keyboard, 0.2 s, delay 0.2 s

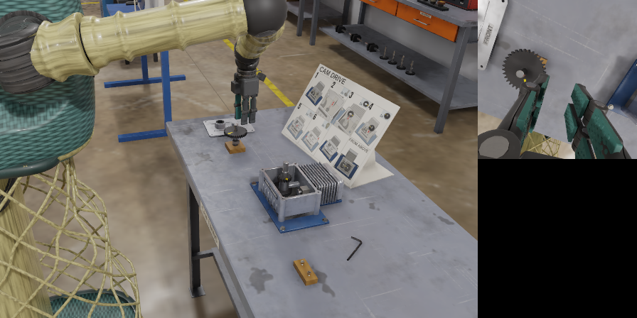R 39 728 1488, 0 100 0, 45 0 -89, 34. Base. Camera 1757, 1 52 86, 100 -3 0

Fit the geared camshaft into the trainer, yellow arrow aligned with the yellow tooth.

> a8 f13 w15 x1
